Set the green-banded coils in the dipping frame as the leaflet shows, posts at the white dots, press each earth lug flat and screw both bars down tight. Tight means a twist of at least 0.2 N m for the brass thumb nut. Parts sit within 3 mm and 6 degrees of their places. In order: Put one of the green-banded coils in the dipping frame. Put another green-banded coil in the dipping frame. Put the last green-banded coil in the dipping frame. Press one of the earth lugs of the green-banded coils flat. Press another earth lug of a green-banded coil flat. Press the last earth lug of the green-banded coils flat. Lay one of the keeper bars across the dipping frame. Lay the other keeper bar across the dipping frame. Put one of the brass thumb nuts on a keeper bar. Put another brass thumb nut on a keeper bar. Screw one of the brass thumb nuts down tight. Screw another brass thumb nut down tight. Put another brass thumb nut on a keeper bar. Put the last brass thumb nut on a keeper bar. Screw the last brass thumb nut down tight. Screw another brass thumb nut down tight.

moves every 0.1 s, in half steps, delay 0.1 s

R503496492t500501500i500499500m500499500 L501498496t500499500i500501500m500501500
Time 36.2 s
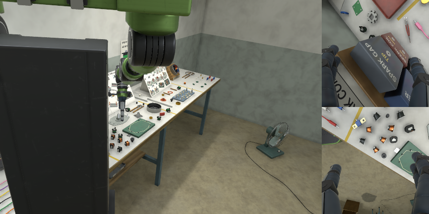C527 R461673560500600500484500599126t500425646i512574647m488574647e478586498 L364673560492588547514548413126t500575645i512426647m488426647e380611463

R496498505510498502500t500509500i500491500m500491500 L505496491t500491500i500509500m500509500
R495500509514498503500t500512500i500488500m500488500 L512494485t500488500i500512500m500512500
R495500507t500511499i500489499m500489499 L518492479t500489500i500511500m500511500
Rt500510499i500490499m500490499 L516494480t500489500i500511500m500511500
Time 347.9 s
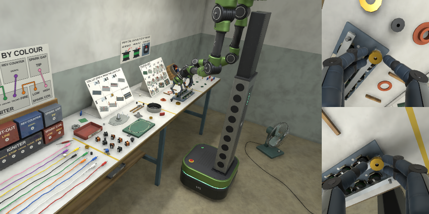C527 R586716801500600500584500554026t500477645i512521647m488521646e671629770 L557716752500600500400500502027t500523645i512479647m488477646e610629679

Rt500505500i500499499m500496500 Lt500495500i500506500m500504500
R501500497t500505500i500500499m500495500 Lt500501500i500506500m500504501
R501500497500504500500t500505500m500495500 L502498499500504500500t500501500i500501500m500504501
R501500497500522500500t500501500i500499500m500499500 L500500500500522500500m500505500
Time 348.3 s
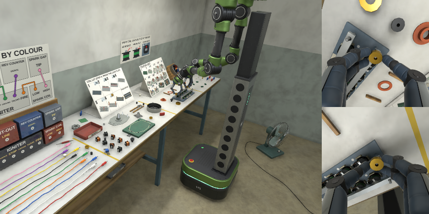C527 R586716801500600500584500554019t500483646i512521647m488517647e671629770 L557716752500600501400500502022t500521646i512483648m488482647e610629679

R502500499500544500500t500509496i500490497m500493497 L500500500500544500500i500500499m500506500
R502500499500562500500t500519491i500482494m500485494 L500500500501562502500m500506499
R500500500500570500500t500526486i500478491m500480491 L499500498501570502500m500506499
R502500499500574500500m500483492 L499498498501574502500t500489496i500509497m500507497
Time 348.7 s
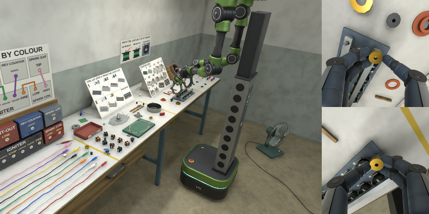C527 R586716801501600500596499529014t500485645i512519646m488513645e674629768 L557716752500600501404500529020t500522646i512482647m488488647e612629676

R501500502501576502500i500478491m500484493 L497498499500576500500t500479491i500517493m500514493
R501498504503578501500i500477491m500489496 L497498499500576500500t500473487i500523490m500520490
R501498504501574502500m500491496 L497498499501572502500t500475488i500523490
R501498504501554502500 L497496499501554504500t500477489i500524490
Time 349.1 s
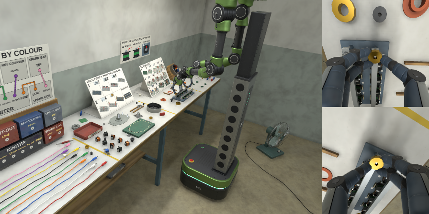C527 R585716800501600500600499495011t500485644i512519646m488509644e676629767 L557716753501600500420501560014t500517644i512483647m488490645e613629674

R503498503501532502500 Li500525489m500516492
hold
hold
hold
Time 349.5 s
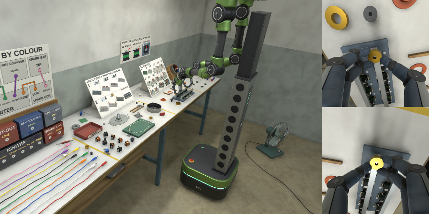C527 R585716801500600499597500477012t500485644i512519646m488509644e677629767 L557716753500600501432499573013t500517644i512482647m488492645e614629672

hold
R506498504t500519491i500482493m500493497 L494496496t500483493i500520492m500511495
R506496504502496499500t500507497i500494498m500497499 L494496496500496500500t500494498i500507498m500504498
R506496504502470499500t500499500i500501500m500501500 L493494494500470500500t500501500i500499500m500499500
R506496504502442499500t500498500i500502500m500502500 L495494493500442500500t500502500i500498500m500498500
R505496502500416500500t500498500i500504500m500503500 L497496493500416500500t500503500i500498500m500498500
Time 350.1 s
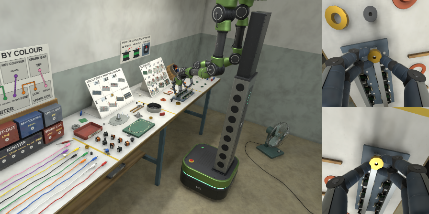C527 R585716801500600500598500480014t500483645i512520647m488510645e677629767 L557716753500600501430500571016t500518644i512481647m488489646e614629672

R503498503500390500500t500498499i500504500m500505500 L500498494498390501500t500504500i500497500m500498499
R501498502499376503500t500493500i500506500m500515502 L500500494499376503500t500509501i500494500m500487500
R497498499499400503500t500492500i500503500m500516502 L499498498500400504500t500510501m500485500
R497498497498438505500 L497498499501438504500t500506500i500497499
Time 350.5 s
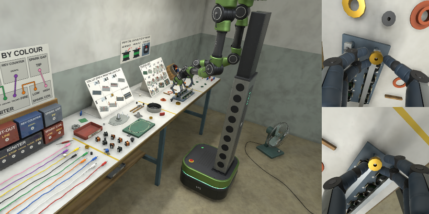C527 R586716801502600501595498530025t500478645i512524647m488516645e673629768 L557716752501600500404501528026t500524645i512477647m488484646e612629675

Rt500498501m500504501 L500496500t500499500m500496500
L501498497
Rt500501500
Rm500499500
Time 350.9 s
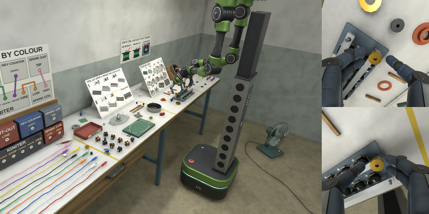C527 R586716801500600500584500554036t500473646i512526647m488527647e671629770 L557716752500600501400500501037t500528645i512474646m488473646e610629678

Rt500505500i500496500m500496500 Lt500497500i500504500m500503500
Ri500495500m500495500 Lt500496500m500504500
Rt500505500i500495500m500495500 L502500499500502500500i500504500
Rt500505500i500495500m500495500 Lt500496500i500504500m500504500
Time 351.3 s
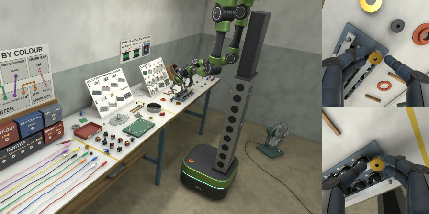C527 R585716801500600500584501554028t500477646i512522647m488523647e670629770 L556715752500600501400500501030t500524645i512477646m488476646e610629678

R502498499t500505500i500495500m500495500 Lt500496500i500504500m500504500
Rt500505500i500499500m500495500 Lt500496500i500504500
Rt500505500m500495500 Lt500501500i500504500m500504500
Rt500501500m500494500 Li500504500
